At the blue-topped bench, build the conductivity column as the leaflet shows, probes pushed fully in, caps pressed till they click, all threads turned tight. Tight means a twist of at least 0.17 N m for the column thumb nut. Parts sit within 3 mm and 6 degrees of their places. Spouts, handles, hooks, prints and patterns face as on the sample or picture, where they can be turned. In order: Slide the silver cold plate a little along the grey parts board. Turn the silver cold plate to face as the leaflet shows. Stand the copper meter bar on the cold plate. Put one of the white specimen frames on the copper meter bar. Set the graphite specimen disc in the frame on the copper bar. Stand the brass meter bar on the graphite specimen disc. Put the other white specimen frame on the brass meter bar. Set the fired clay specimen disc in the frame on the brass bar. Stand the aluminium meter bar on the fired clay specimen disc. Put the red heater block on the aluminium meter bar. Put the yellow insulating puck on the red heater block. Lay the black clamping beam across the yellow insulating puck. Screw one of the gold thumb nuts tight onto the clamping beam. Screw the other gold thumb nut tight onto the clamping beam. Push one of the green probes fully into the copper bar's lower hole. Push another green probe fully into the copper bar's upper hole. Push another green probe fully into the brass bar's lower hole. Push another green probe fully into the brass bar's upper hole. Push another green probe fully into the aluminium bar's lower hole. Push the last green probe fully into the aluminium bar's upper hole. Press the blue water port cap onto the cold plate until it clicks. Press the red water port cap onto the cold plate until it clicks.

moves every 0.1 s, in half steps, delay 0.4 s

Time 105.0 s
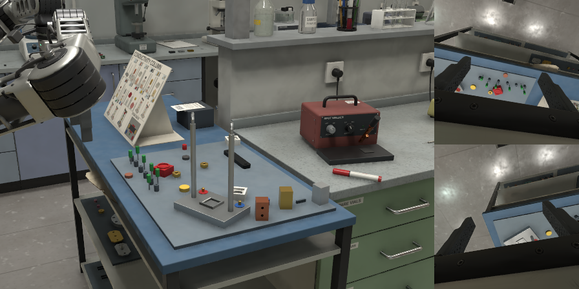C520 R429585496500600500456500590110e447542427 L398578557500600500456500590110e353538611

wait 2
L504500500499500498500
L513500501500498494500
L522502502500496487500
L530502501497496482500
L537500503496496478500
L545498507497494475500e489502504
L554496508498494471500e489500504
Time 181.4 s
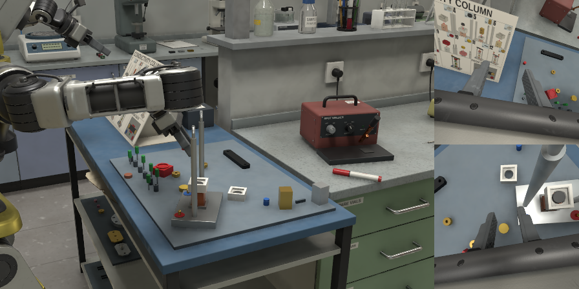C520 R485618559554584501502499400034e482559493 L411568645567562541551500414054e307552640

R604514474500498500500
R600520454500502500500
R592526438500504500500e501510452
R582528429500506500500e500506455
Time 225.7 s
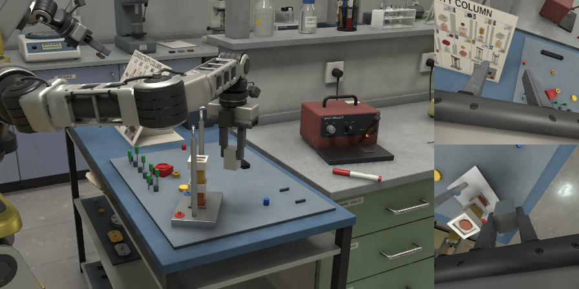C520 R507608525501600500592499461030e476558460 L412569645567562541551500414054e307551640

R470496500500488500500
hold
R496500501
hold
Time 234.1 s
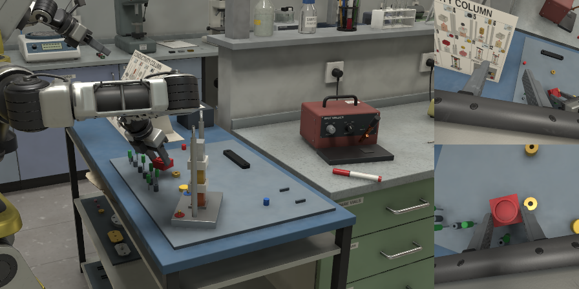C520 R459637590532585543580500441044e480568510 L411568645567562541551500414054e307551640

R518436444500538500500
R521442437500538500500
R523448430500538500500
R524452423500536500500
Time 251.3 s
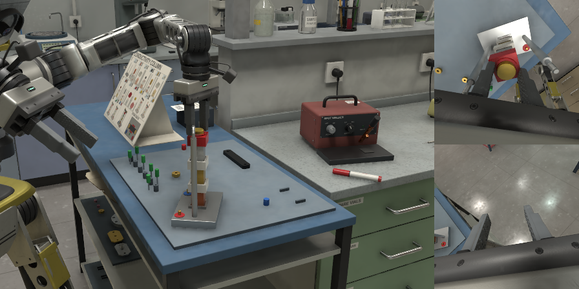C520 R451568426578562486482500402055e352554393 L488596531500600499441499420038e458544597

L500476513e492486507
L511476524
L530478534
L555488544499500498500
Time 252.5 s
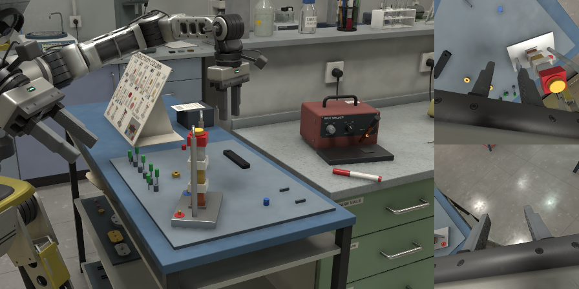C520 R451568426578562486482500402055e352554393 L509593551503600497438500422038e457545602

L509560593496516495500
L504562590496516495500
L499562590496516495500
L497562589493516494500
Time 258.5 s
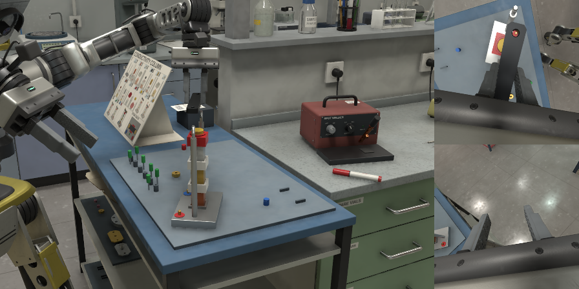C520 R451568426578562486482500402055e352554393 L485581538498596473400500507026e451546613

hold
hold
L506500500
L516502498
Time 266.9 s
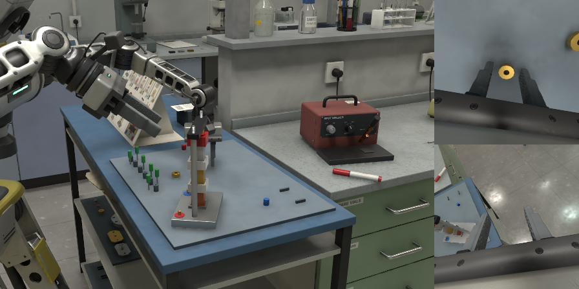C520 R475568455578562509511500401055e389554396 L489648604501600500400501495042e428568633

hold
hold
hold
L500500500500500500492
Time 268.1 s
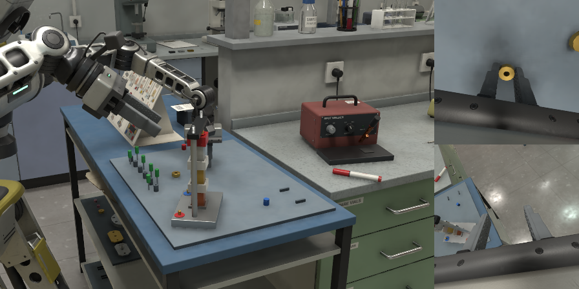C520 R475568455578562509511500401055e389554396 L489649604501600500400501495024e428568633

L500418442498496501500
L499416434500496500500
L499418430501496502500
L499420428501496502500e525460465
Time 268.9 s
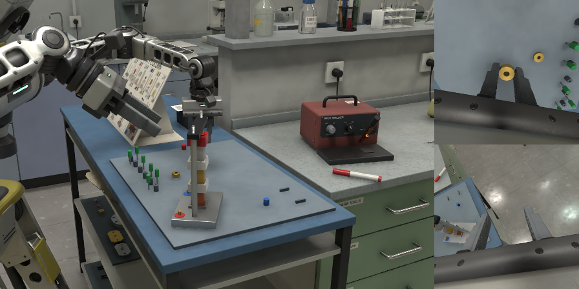C520 R475568455578562509511500401055e389554396 L489622587500600499400500491024e431558629

L499422423500498500500
L500424425500498500500
L501432434500496500500
L502440444
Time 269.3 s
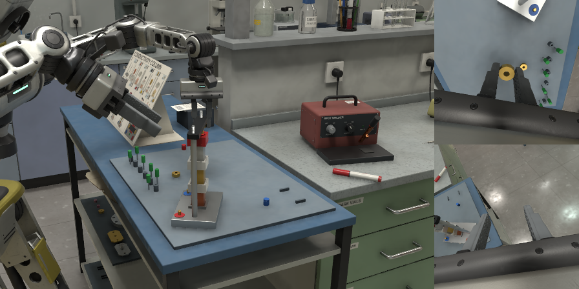C520 R475568455578562509511500401055e389554396 L489605571500600500401500489024e436549620

L502458459500498500500
L502474476
L500490489
hold
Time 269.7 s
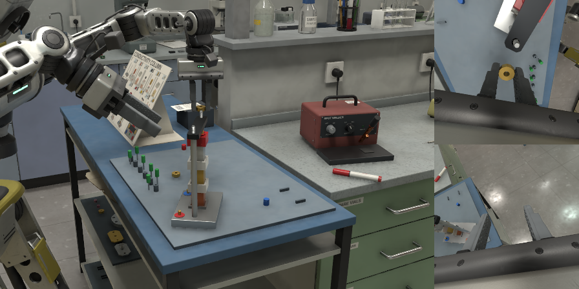C520 R475568455578562509511500401055e389554396 L489589556500600500401500487024e441542608

L500500500
hold
hold
L500504496
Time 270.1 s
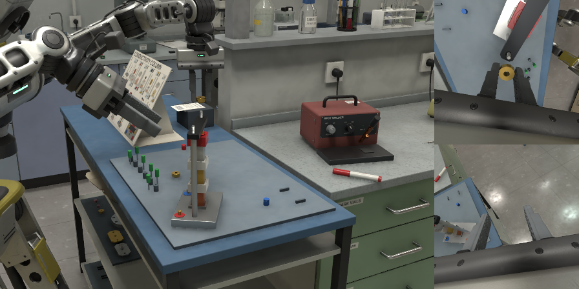C520 R475568455578562509511500401055e389554396 L490582549500600500401500486024e442539602

L503508490
L503512486
L501516485
L500518489
L500520496
L500518500
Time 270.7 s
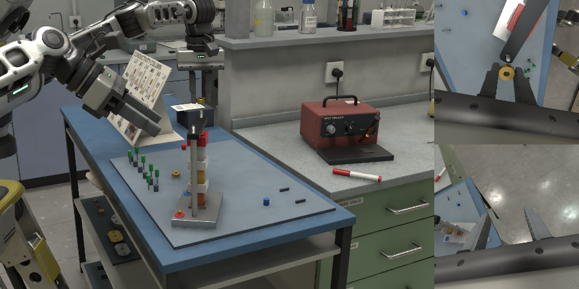C520 R475568455578562509511500401055e389554396 L490583548500600500401500486024e443539601

L501516502
L500512500
L500508500
L500504500
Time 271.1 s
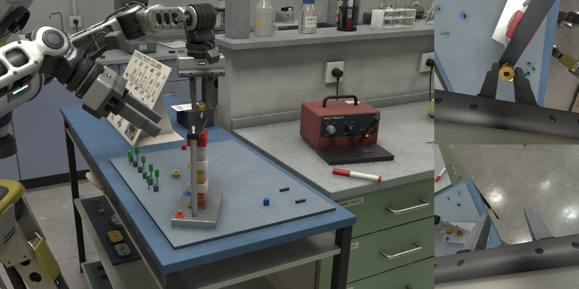C520 R475568455578562509511500401055e389554396 L490587546500600500401500486024e444540600

hold
hold
L500500500500544500500
L500500500500590500500e504506499
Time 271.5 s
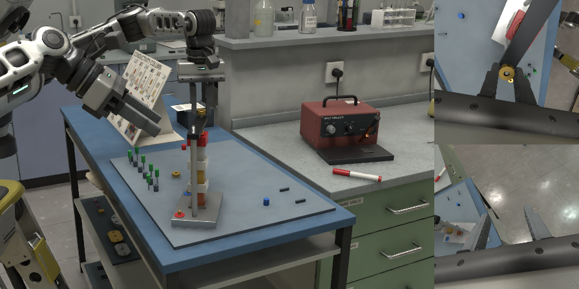C520 R475568455578562509511500401055e389554396 L490590546500600500401500486024e444542601

L500500500500610500500
L500500500500610500500
L501500502501610502500
L500500500500610500500
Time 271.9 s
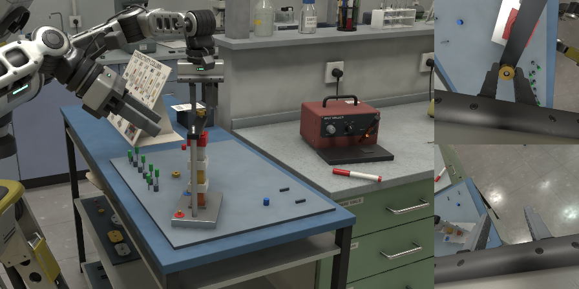C520 R475568455578562509511500401055e389554396 L490590546500600500400500508024e444542601

L500500500500612500500e502506499
L500500500502612499500
L500500500502610499500
L501500502500610500500
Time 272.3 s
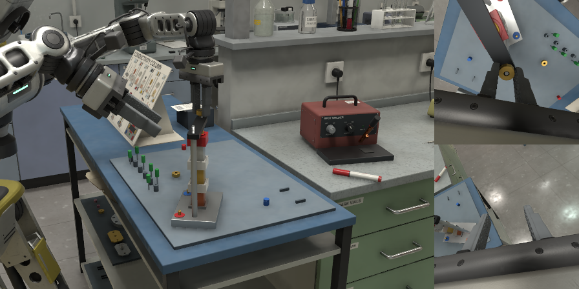C520 R475568455578562509511500401055e389554396 L490590546500600500437500578024e445545601

L501500502500612500500
L501500502502604499500
L501500502502564499500
L501500502502524499500
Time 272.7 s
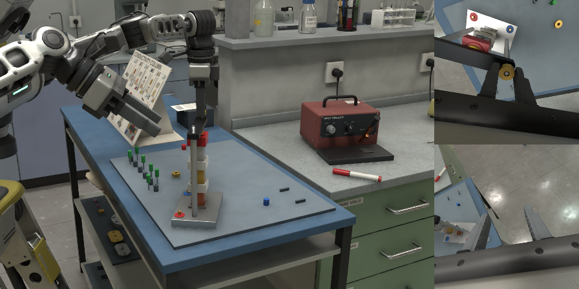C520 R475568455578562509511500401055e389554396 L490590546500600500514500599024e446547601

hold
hold
L501500502500500500510
L501500502500500500509
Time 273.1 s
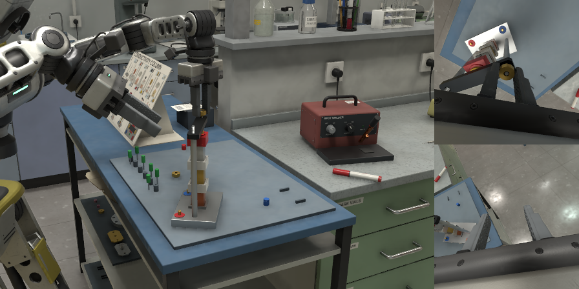C520 R475568455578562509511500401055e389554396 L490590546500600500567500574024e446549601

L500500500
hold
L499500498502492499500
L500500500500456500500e497488499
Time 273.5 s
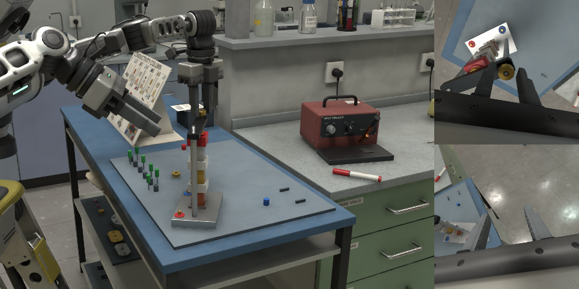C520 R475568455578562509511500401055e389554396 L490590546500600500568500573033e446549601

L500500500500418500500
L500500500500398500500
L500500500500394500500
L500500500500394500500
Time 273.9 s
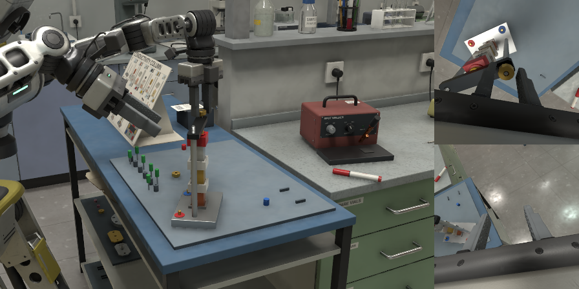C520 R475568455578562509511500401055e389554396 L490590546500600500563500577033e446549601

L500500500500394500500
L500500500500394500500e496486500
L500500500499394498500
L499500498499396498500
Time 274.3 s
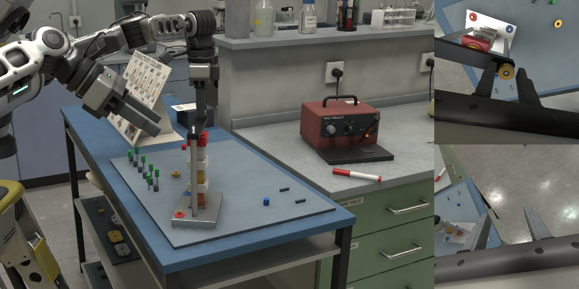C520 R475568455578562509511500401055e389554396 L490590546500600500494500600033e446547601

L500500500498396501500
L500500500498394501500
L500500500500394500500e495484498
L500500500500394500500
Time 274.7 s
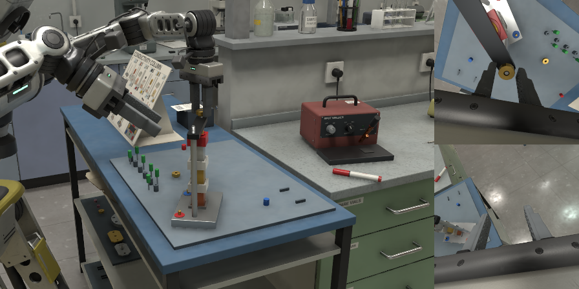C520 R475568455578562509511500401055e389554396 L490590546500600501426500567033e445544601

L500498500500394500500
L500500500500394500500
L500500500500394500500
L500500500500394500500e492482496
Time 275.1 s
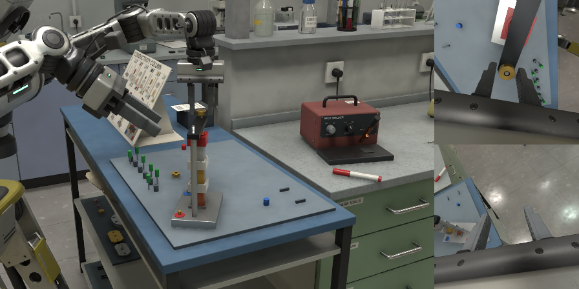C520 R475568455578562509511500401055e389554396 L490590546500600500400500495033e444542601

L500500500500394500500
L500500500500396500500
L500500500500396500500
L500500500500394500500
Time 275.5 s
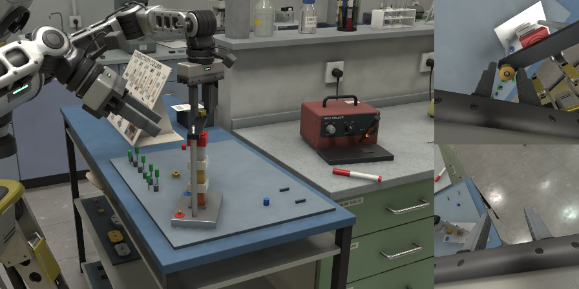C520 R475568455578562509511500401055e389554396 L490590546500600500433500426033e443540600

L500500500499394498500
L500500500500394500500e491480493
L500500500500394500500
L500498500500394500500
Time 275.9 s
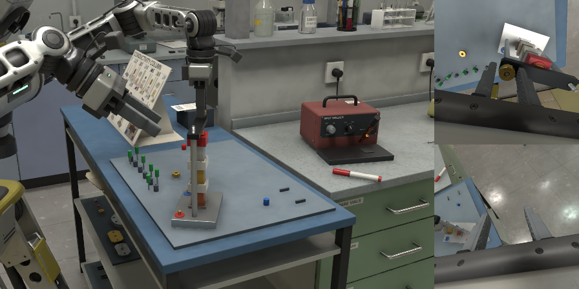C520 R475568455578562509511500401055e389554396 L490590546500600500504500400033e442536599

L498500501500396500500
L500500500500396500500
L500500500500394500500
L500500500500394500500e491478486
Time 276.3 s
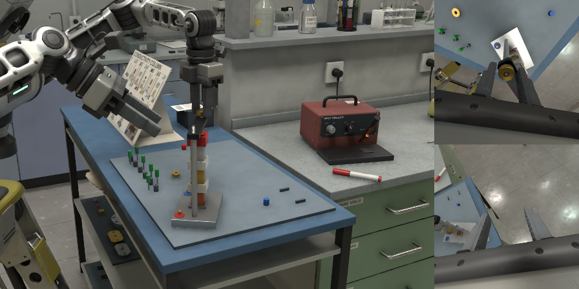C520 R475568455578562509511500401055e389554396 L490590546500600500574500432033e440533598

L500500500500402500500
L500500500500438500500
L500500500500476500500
hold
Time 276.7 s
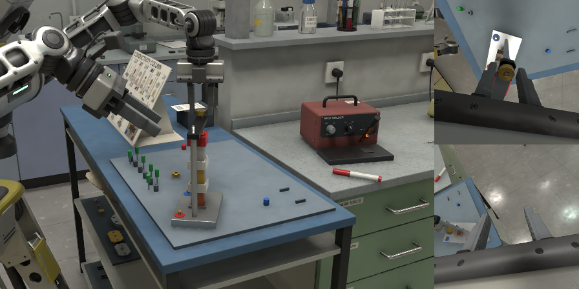C520 R475568455578562509511500401055e389554396 L490590546500600500600500504033e439529596

hold
L500500500500502500486
hold
hold
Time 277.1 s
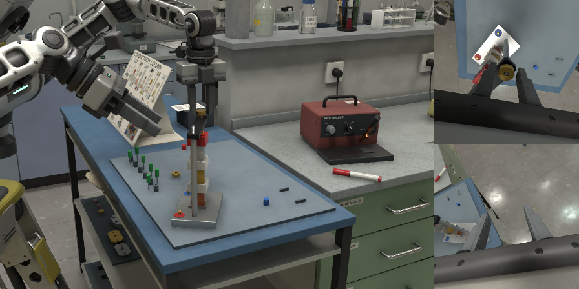C520 R475568455578562509511500401055e389554396 L490590546500600500591500541033e438526594

hold
L500502500500500500494
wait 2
L500500500500546500500
L500500500500590500500
L500500500500608500500
L500500500500610500500
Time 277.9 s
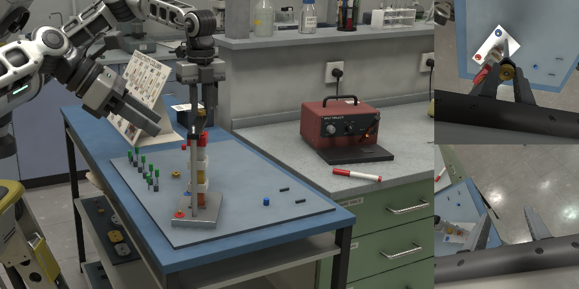C520 R475568455578562509511500401055e389554396 L490590546500600500592500540022e438526595

L500500500500612500500
L500500500500610500500
L500500500500610500500e507514506
L500500500500610500500
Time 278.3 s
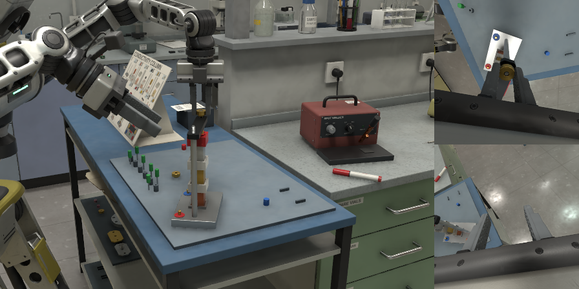C520 R475568455578562509511500401055e389554396 L490590546500600500599500489022e439529597

L500500500500612500500
L500500500500612500500
L500500500500610500500
L500500500500610500500
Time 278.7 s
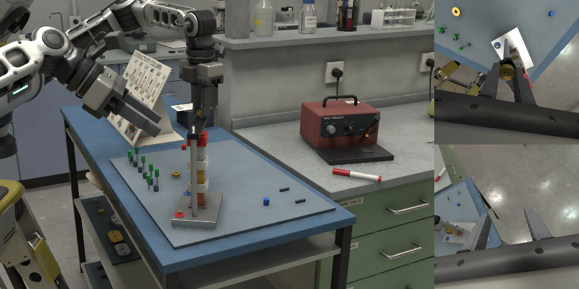C520 R475568455578562509511500401055e389554396 L490590546500600500560500420022e441533599

L501500502500610500500e503510503
L501500502500610500500
L501500502502610499500
L501500502500612500500
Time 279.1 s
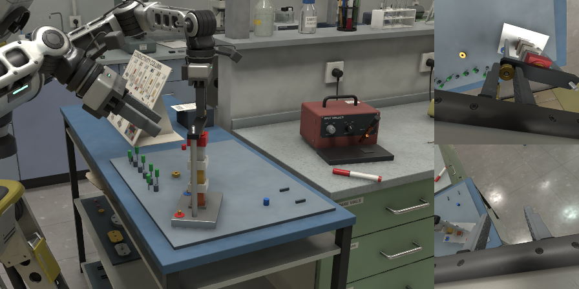C520 R475568455578562509511500401055e389554396 L490590546500600500482500402022e442537600

L501500502500612500500
L501500502500610500500
L501500502500610500500e503506501
L501500502499610498500
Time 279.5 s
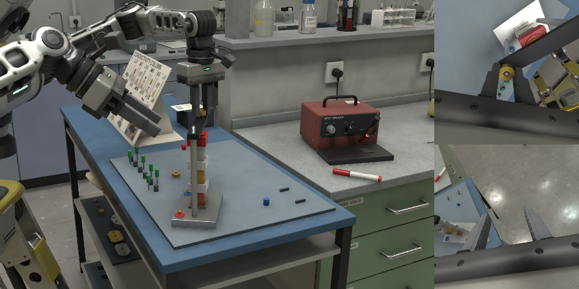C520 R475568455578562509511500401055e389554396 L490590546500600500416500446022e444540600

L501500502499610498500
L501500502502612499500
L501500502502612499500
L501500502500610500500
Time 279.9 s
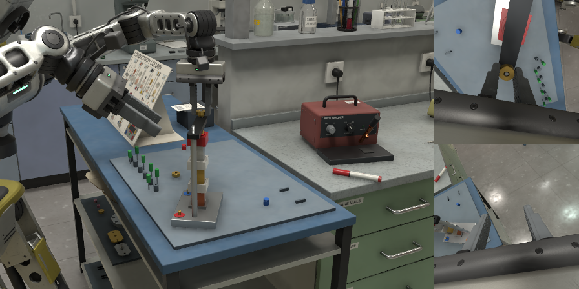C520 R475568455578562509511500401055e389554396 L490590546499600500403499525022e445543601

L501498502500610500500
L501498502500610500500e500504500
L501498502500612500500
L501498502499604498500
